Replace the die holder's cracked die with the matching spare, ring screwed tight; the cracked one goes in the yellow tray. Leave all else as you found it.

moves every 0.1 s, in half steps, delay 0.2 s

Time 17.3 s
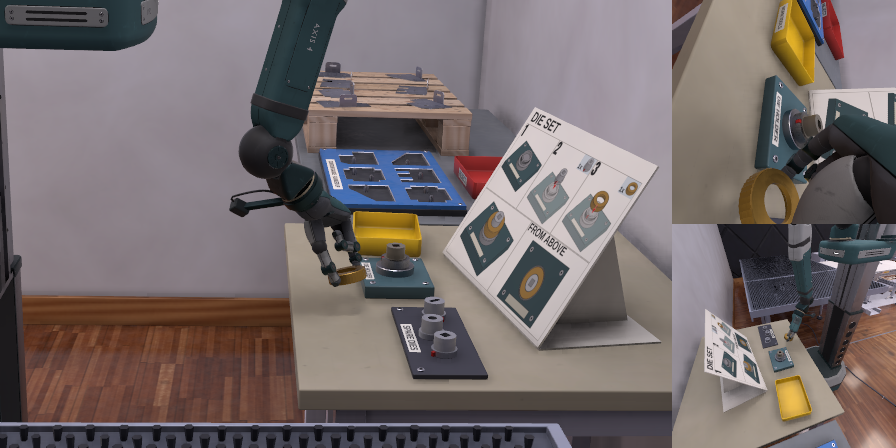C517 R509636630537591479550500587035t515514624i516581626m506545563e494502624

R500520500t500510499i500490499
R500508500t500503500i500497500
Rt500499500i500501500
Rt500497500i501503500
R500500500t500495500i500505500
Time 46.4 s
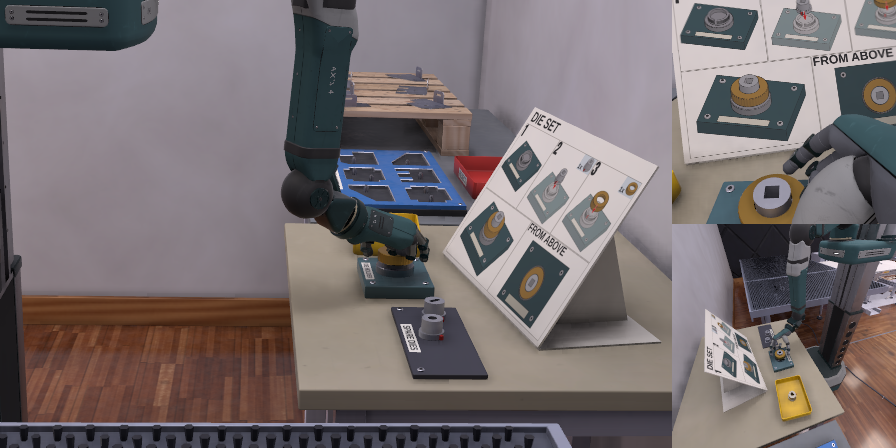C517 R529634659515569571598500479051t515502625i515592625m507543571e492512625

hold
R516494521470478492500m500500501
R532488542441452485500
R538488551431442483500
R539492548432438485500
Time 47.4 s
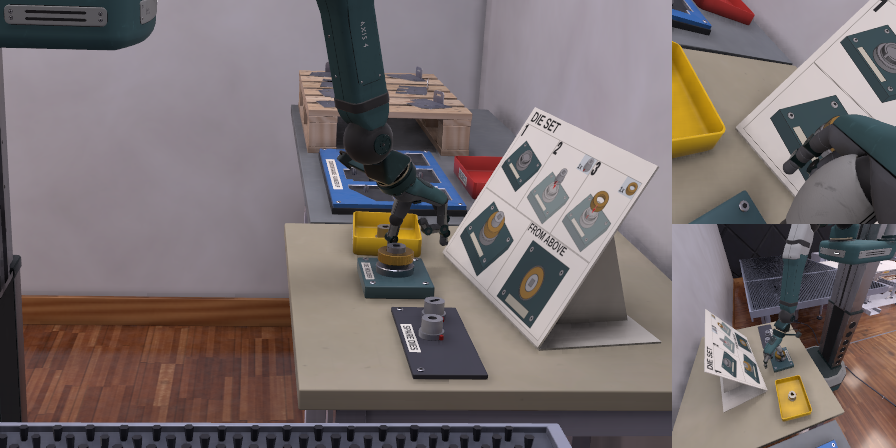C517 R543633671504600507585492552046t529507624i515592625m507544574e491501629

R491504456497502499500t484493499
R474502461t490490499
R463502471500502500500t496487499
R457500487501500502500t500488499
R451500504501496502500t503489499
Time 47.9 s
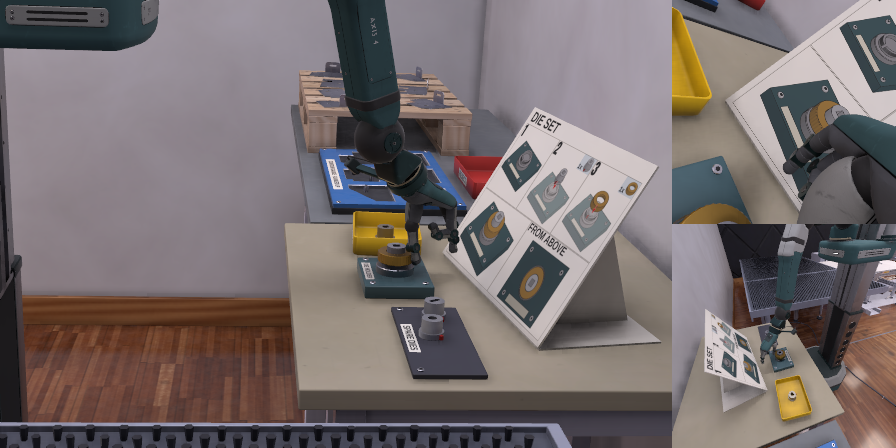C517 R542633661505600503584494553045t503508624i515592625m507544574e493499626

R458500523500492500500t508493500
R473500538500492500500t512499501
R495500546503494501500t514503502
R516500545502496499500t515507502
R534502537502500499500t510511502
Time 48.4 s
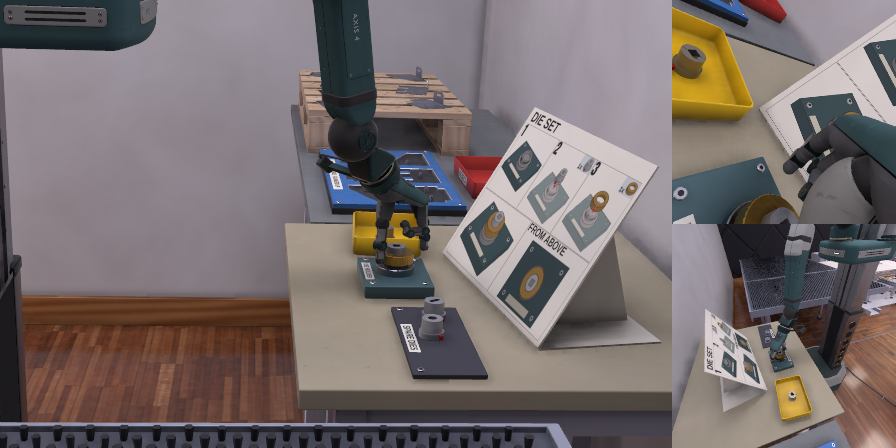C517 R532634667504600502580496559062t511490622i515592625m507544574e490498631

R544504524t501513501
R546504504502506499500t497512501
R543502483502508499500t491509501
R530502464502508499500t486504501
R513504455500508500500t484498500
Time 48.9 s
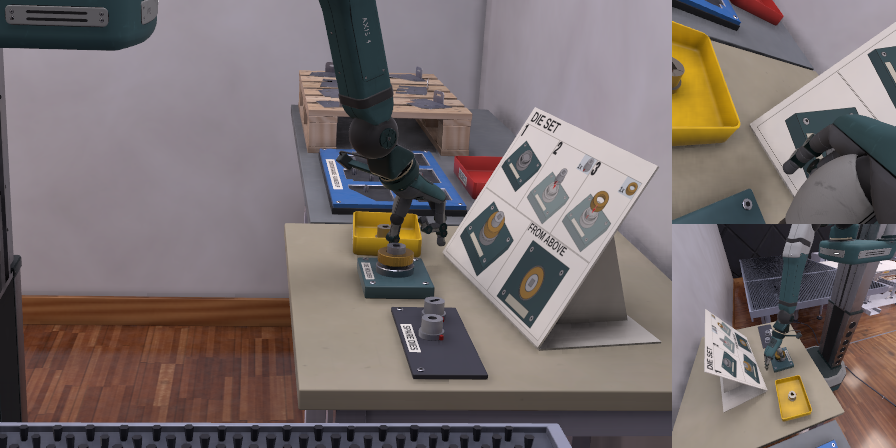C517 R543634671504600503582495557045t531508624i515592625m507544574e491502629

R490504454500506500500t487492500
R470504459t489488499
R457502473t494484499
R451502489500498500500t499482499
R452502511500494500500t508484500
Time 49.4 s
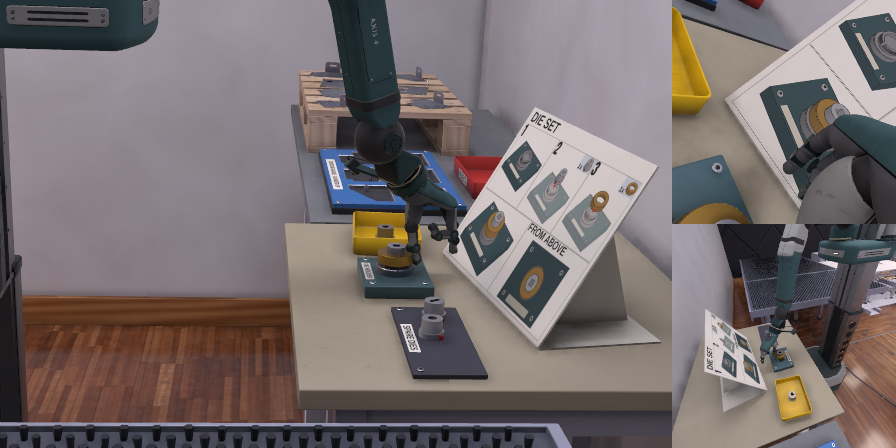C517 R542634661505600503584495553043t503510623i515592625m507544574e493499626

R461502526500492500500t510491500
R479502540501492502500t513497501
R498502545503494501500t511503501
R519502542t509507502
R535502535t503511502
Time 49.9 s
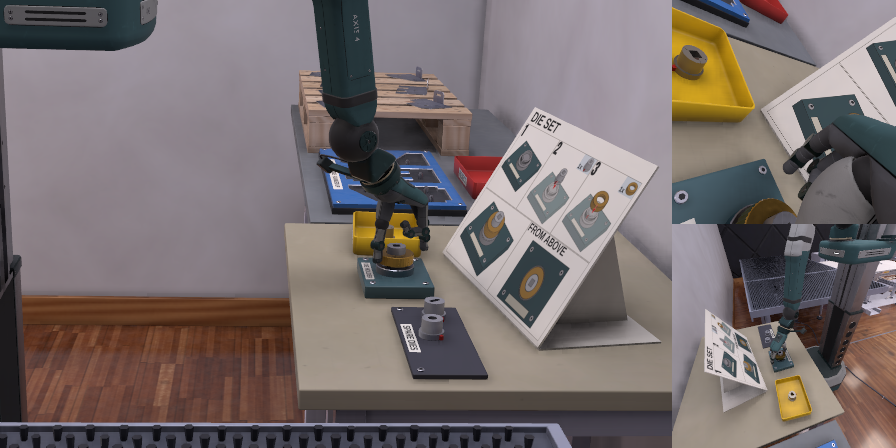C517 R533634668504600502580495560063t516490622i515592625m507544574e489498631

R545504517502504499500t497512502
R547504496502506499500t495512501
R539504474502508499500t487510501
R526506460499508498500t483504500
R504506454499506498500t483496500
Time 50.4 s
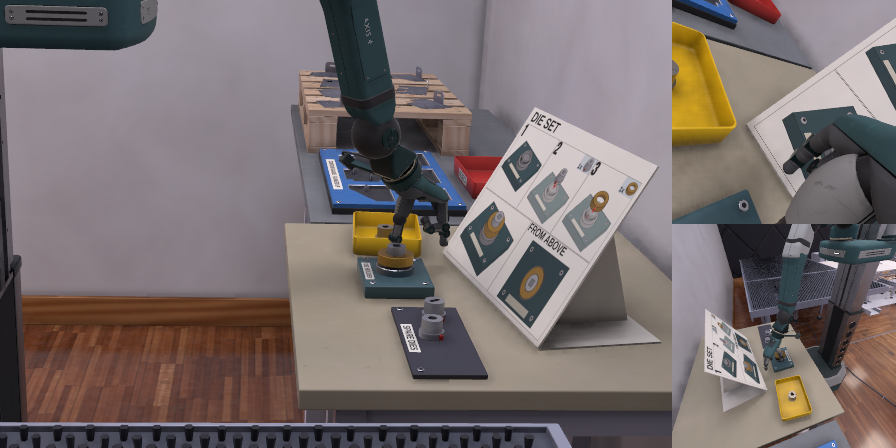C517 R543634671504600503582495557047t531506624i515592625m507544574e490502630

R484506455500506500500t486491499
R467504462504508500500t491488499
R458500471512514501500t497485499
R459500477531534506500t501486499
R461500482549554511500t506489500
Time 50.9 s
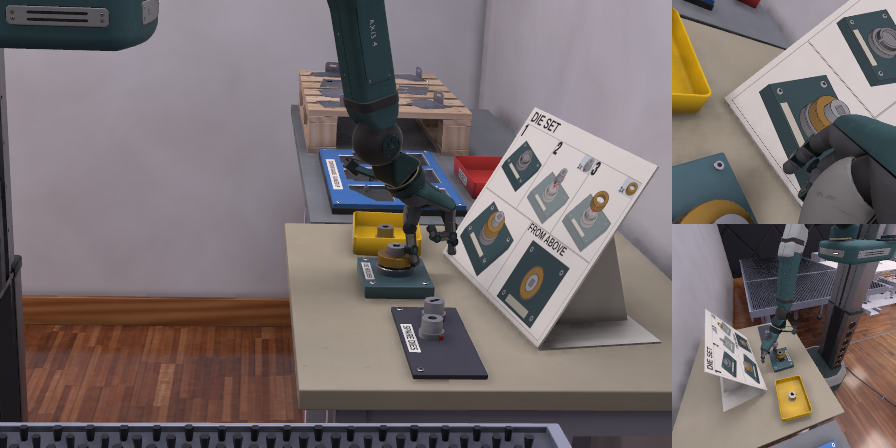C517 R542634660504600505586494551043t503510623i515592625m507544574e493500626

R463504486559560515500t511493501
R466508489561558514500t514498502
R470510492564554515500t512502502
R474512492560548517500t509504501
R484508494540530511500t503504501
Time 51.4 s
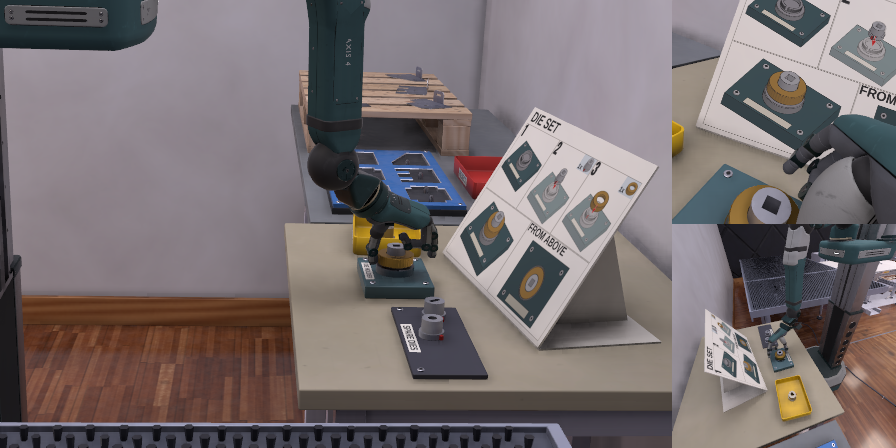C517 R532634659506588548600492502056t511497623i515592625m507544574e493503625

R494502496t500503501
hold
Rt499501500
Rt500501500
hold
R501500502489492500500t500503500i500496500
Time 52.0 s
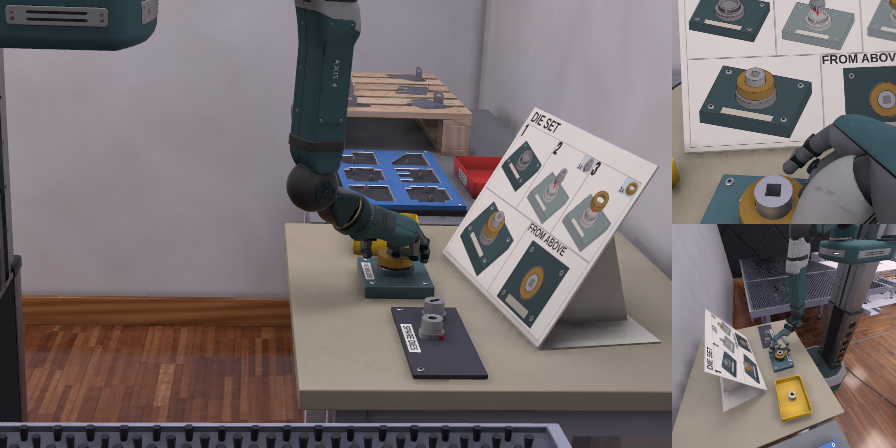C517 R529635659511575566599500483052t515501624i515592625m507544574e492510625

R502498505469480503500t500510501i500489501m500500498
R503494507451462503500t500504500i500495500m499500500
R504494509437444498500t500499500i500502500
R503494512434432490500m500500501
R500496511438424484500
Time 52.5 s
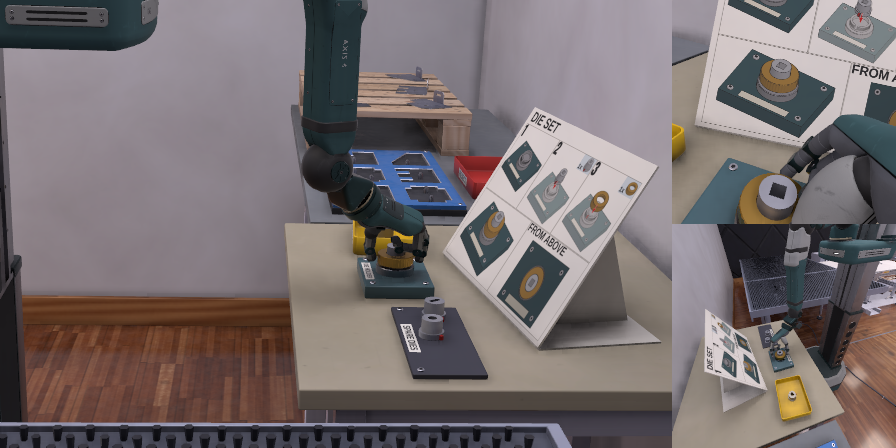C517 R530635659500590544600498504042t515507625i515585626m506544574e493503626

R498498510444420477500
R493498510449420470500
R491500509456420461500
R489504505462422454500
R488506503467432451500
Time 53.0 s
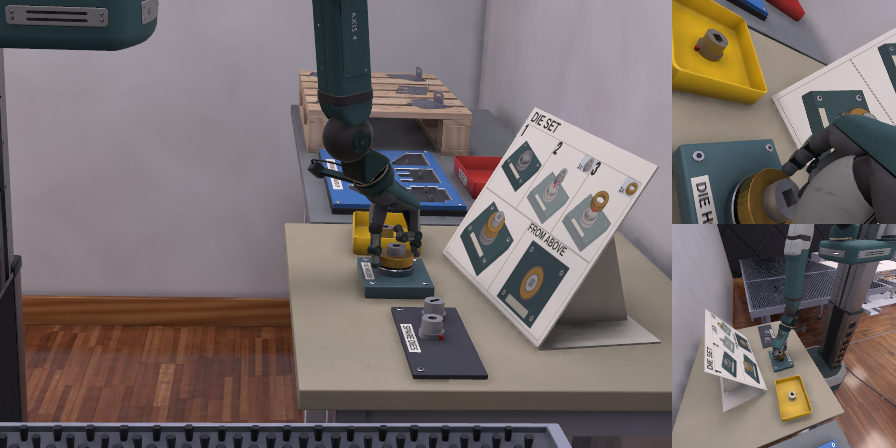C517 R530634660510599492571499570048t515504625i515589626m506544574e491496629

R492504501477446453500
R494502501487466466500t500510500i500489500
R496502500493486485500
Rt500510500i500490500
Rt500497500i500499500
